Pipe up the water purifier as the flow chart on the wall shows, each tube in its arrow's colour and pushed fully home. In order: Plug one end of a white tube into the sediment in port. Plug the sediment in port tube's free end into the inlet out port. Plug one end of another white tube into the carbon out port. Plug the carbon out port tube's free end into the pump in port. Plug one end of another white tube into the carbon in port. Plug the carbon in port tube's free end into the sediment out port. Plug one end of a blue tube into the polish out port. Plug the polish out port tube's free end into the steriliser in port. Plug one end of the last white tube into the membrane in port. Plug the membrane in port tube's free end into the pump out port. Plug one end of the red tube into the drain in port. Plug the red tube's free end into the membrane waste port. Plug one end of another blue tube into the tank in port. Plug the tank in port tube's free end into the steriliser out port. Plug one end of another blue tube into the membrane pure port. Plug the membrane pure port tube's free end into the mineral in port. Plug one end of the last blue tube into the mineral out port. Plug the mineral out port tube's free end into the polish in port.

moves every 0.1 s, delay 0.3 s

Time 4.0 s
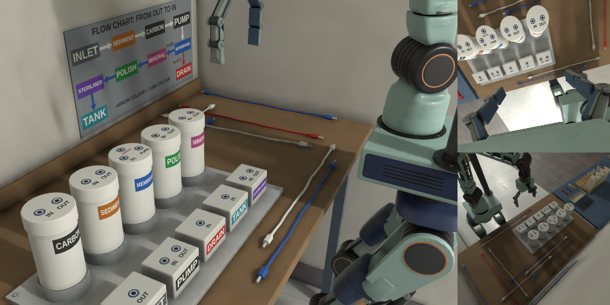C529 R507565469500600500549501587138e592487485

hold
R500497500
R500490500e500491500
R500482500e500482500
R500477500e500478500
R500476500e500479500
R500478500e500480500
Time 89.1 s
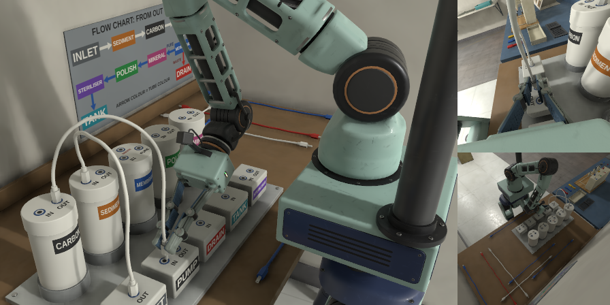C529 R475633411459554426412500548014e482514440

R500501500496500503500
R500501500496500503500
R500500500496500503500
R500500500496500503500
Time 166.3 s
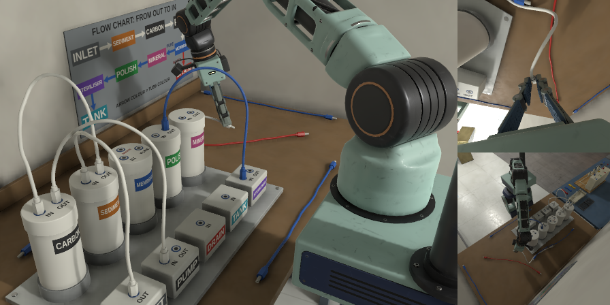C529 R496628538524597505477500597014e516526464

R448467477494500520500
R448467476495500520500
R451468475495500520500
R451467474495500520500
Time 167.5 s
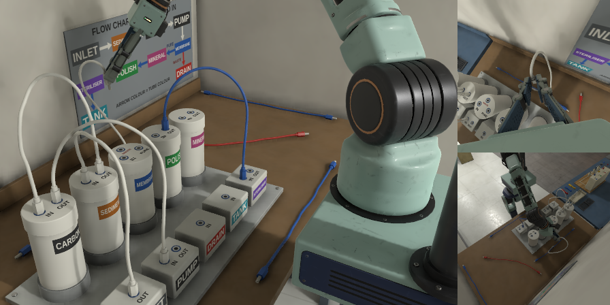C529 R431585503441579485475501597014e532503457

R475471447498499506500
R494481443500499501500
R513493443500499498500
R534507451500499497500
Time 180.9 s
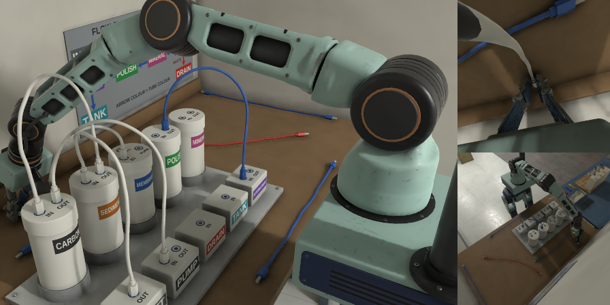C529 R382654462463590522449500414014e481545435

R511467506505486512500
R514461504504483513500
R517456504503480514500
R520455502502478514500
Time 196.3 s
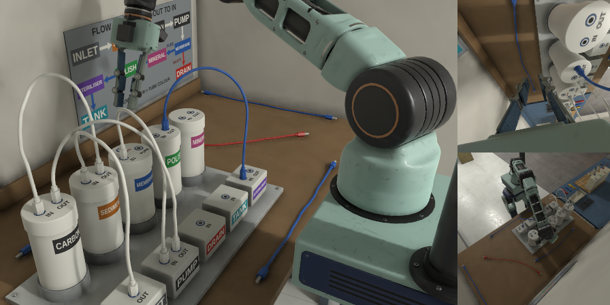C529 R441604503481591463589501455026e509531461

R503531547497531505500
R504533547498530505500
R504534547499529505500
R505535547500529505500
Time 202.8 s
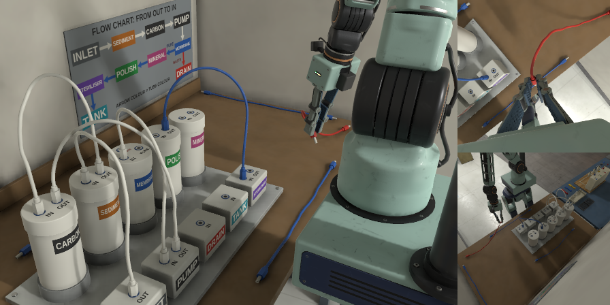C529 R554617497485597520578499563014e576480431

hold
hold
R506498493502491502500
R513495486504482504500
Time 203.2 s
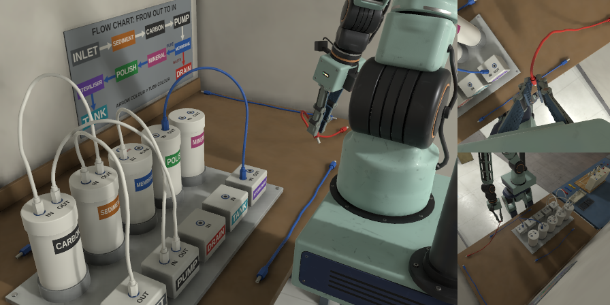C529 R555616496483596520575500566014e579480430

R516494482505477506500
R513494481505475507500
R510494480504473508500
R508493477504470510500
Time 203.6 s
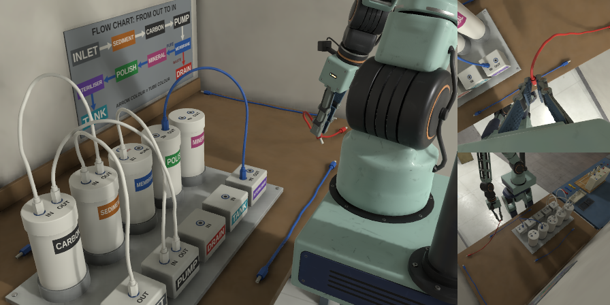C529 R558615493478596520566500575014e585480426

R504494475503468511500
R498495474502467511500
R488496472500467511500
R480498470499467512500
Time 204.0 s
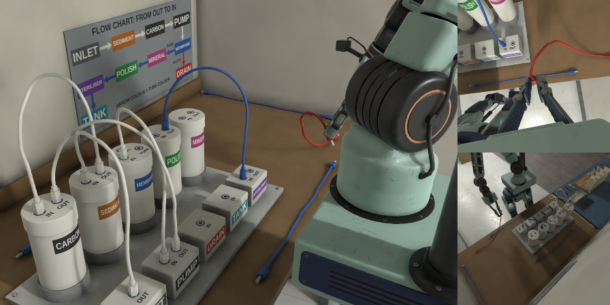C529 R562613484460591513530500595014e605486417

R469500468498468512500
R460501468496471511500
R450503467495478510500e507525532
R445505468496486509500e503523531
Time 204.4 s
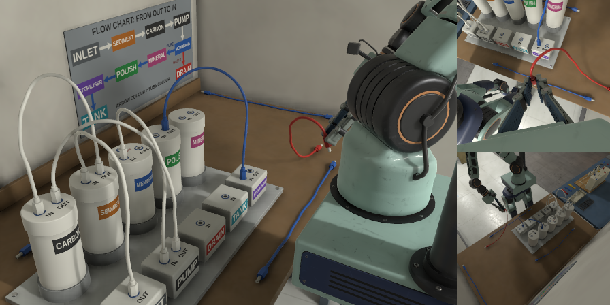C529 R558611472444582490482500598014e619497416

R442507469496494508500
R440509472496499507500
R438511474496501506500
R439512475497501505500
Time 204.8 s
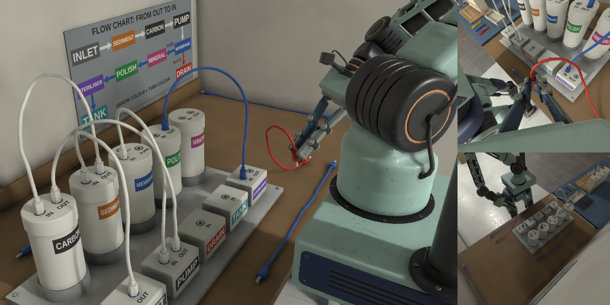C529 R541612460440573467451500587014e623507429

R444513479499501503500
R449515482
R459518487
R470520491
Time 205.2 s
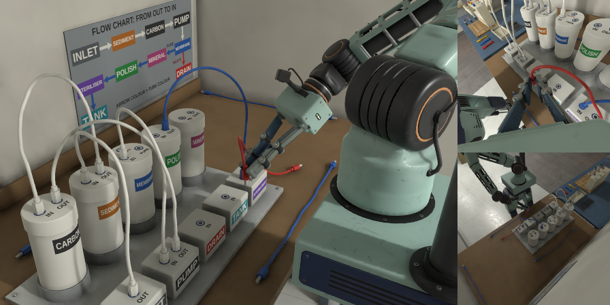C529 R515616448435565460448500585014e618516445

R484520495
R495519499
R500513501
R500506501
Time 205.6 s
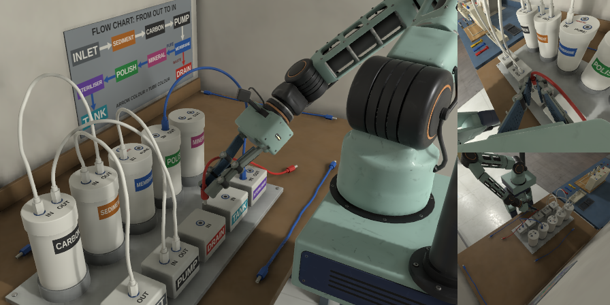C529 R494625440434563460448500585014e606524461

hold
hold
hold
hold
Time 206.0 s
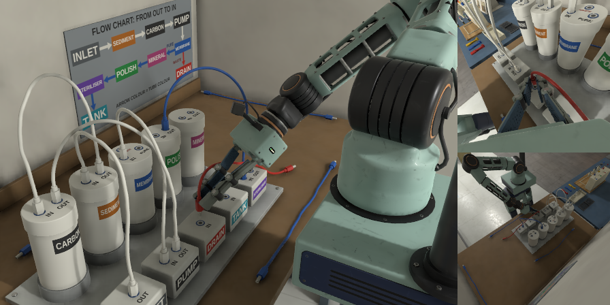C529 R492630440433563460448499586014e605528464

hold
hold
hold
hold
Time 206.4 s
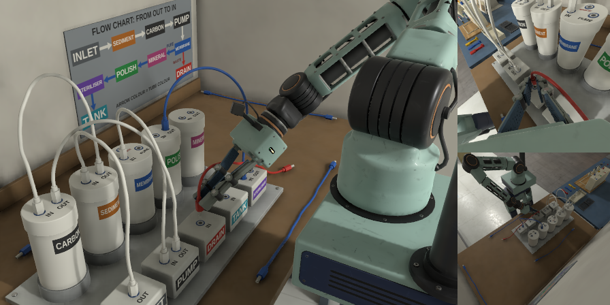C529 R492630440433563461448499586014e604528464

hold
hold
hold
hold
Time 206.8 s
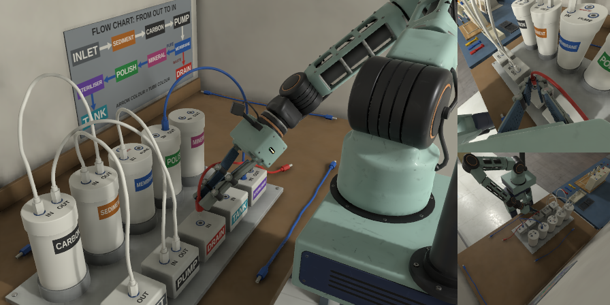C529 R492630440433563461448499586014e604528464

hold
hold
hold
R500502499
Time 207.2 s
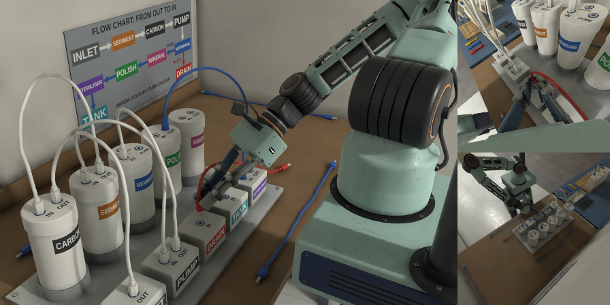C529 R492630440433563461448499586014e604528464

R500504499
R500504498
R501504498
R501504498500500501500
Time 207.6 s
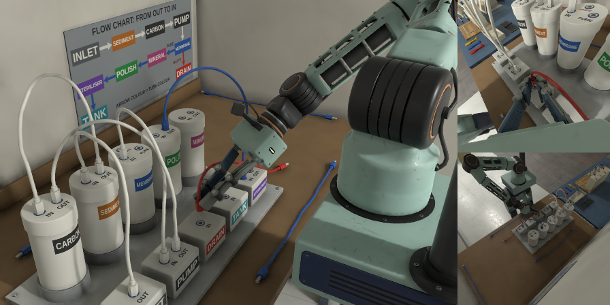C529 R492630440433563461448499586014e604528464

R500505499
R500505500
R500505500
R500505500
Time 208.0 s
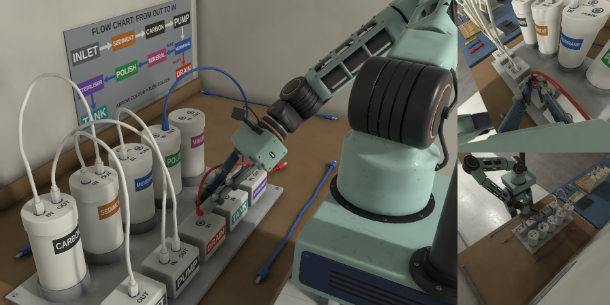C529 R492632439433563460448499586014e605530465

R500506500
R500506500
R500507500
R500507500
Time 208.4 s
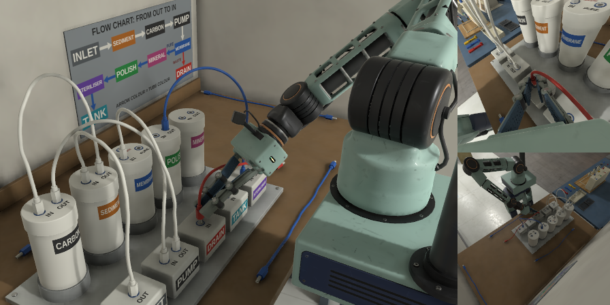C529 R492635439433563460448499586014e605533466

R500507499501500499500
R501509499501500498500
R501510499501500497500
R501511499
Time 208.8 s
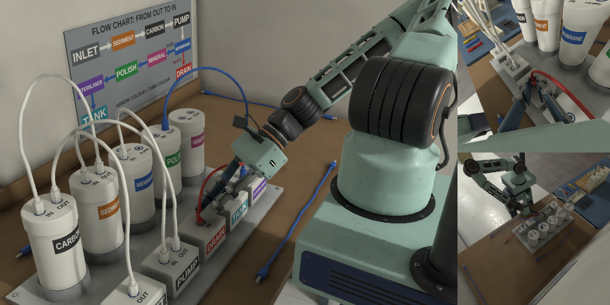C529 R492636439432562460448499586014e605535466

R502510499501500496500
R502513499
R502515499501500495500
R499501500500500500500
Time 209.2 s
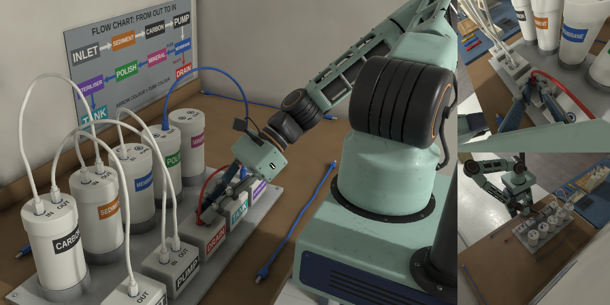C529 R493638438432563461449498586014e605535467

hold
R499500500
hold
hold
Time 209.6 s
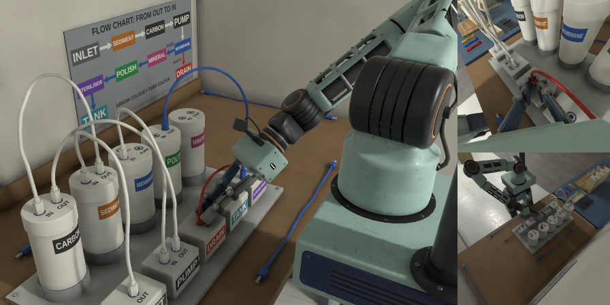C529 R493638439432562461449499586014e606536466

hold
R500500500
R501499499
hold
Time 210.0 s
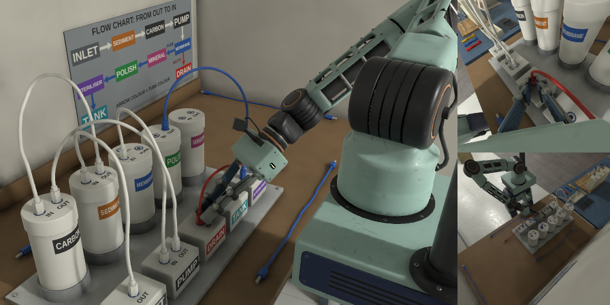C529 R493638438433563461449498586014e605535467

hold
hold
R500500500
hold
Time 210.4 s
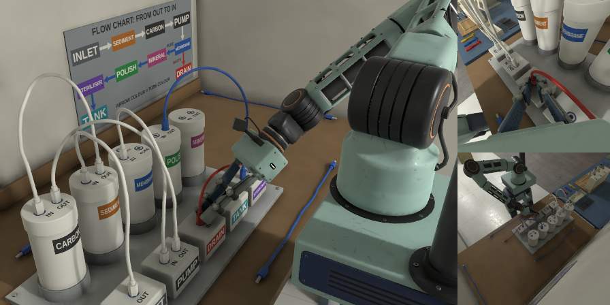C529 R493638438432563461449498586014e605535466

hold
hold
R500500500500500500512
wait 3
R503497501
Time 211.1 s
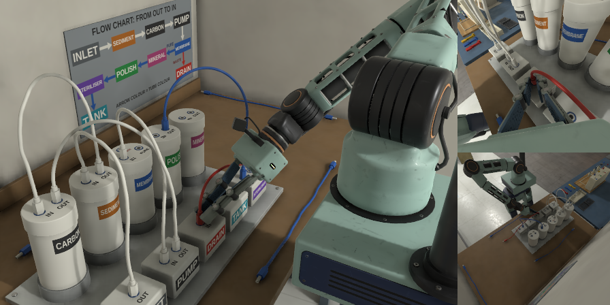C529 R493638438433563461449498586017e605535466

R508489504
R517485508500500499500
R528489511501500498500
R537494515503500495500
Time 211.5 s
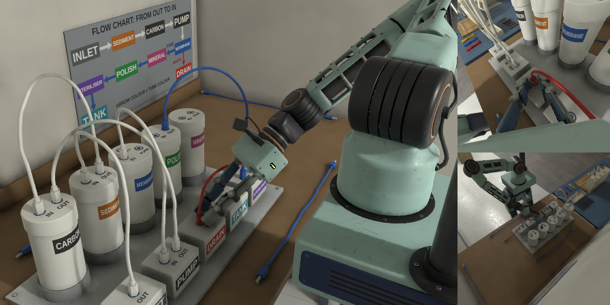C529 R493637439433563461449498586026e605535466

R544497521505500491500
R548498529507500488500
R549498537508500485500
R544499543509500483500
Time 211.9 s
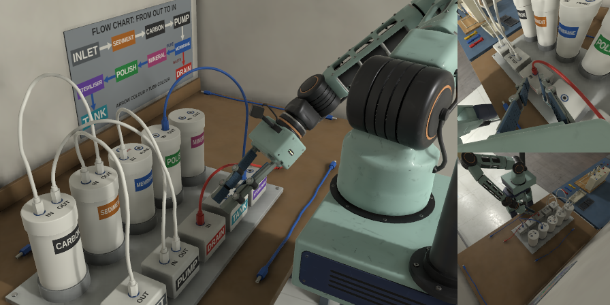C529 R502633442434565462449498586026e612526457

R537501548510499481500
R531502552511499480500
R525504554512498479500
R518506555513496479500
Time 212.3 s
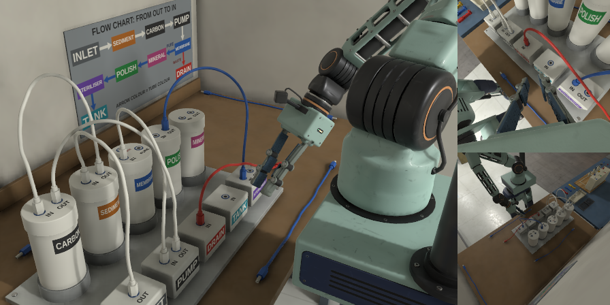C529 R524631458450582472449499586026e609508448

R511508555514493479500
R507509554514492479500
R503511552515491480500
R500514550516490481500
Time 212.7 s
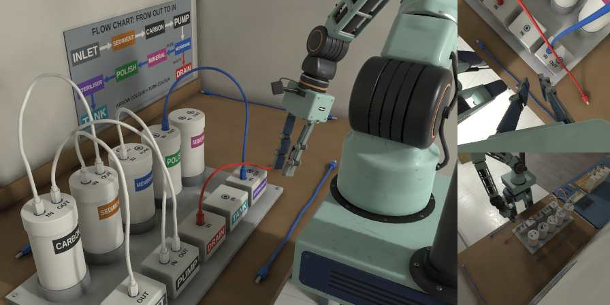C529 R536633480477596486446500584026e589497450

R496516547517489481500
R495516542517489482500
R494515533515490485500
R495513525514491488500e445514499
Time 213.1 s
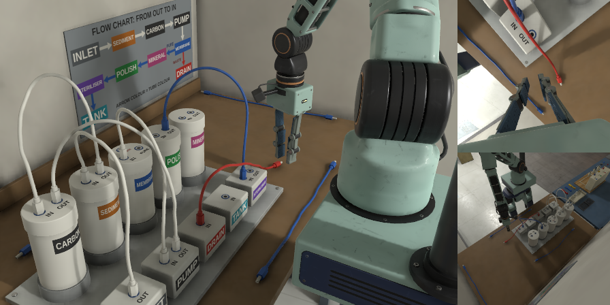C529 R538637502506600505436500577026e564497457

R496510515511493490500e455512496
R497509507508495493500
R497514502504497497500
R499515501
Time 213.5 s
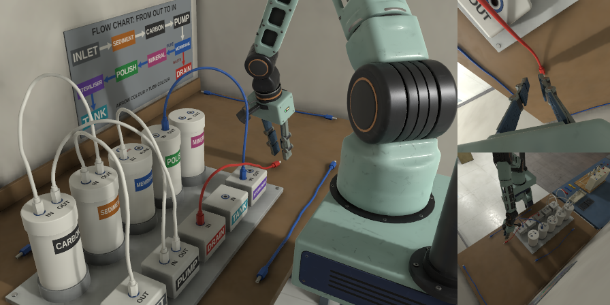C529 R537643516524594525426500568026e540503460

R500510500
R499504500
hold
hold
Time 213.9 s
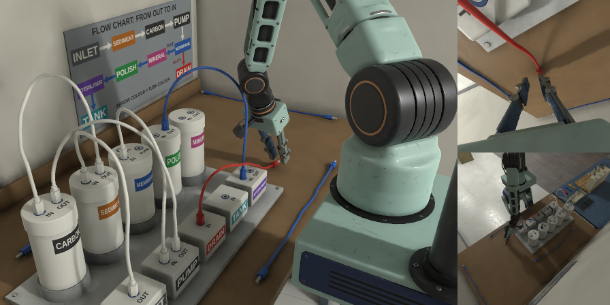C529 R536648519529589535422500563026e529508460

hold
hold
hold
hold
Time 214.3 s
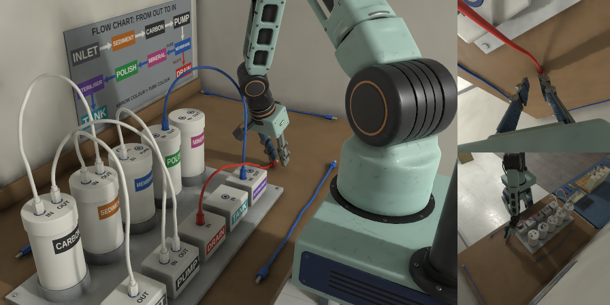C529 R536649519529589535422500563026e529508460

hold
hold
hold
hold
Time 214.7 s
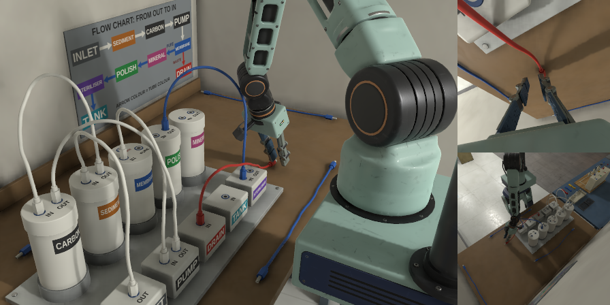C529 R536649519529589535422500563026e529508460

hold
hold
R495500504499496501500
R490501508496493503500
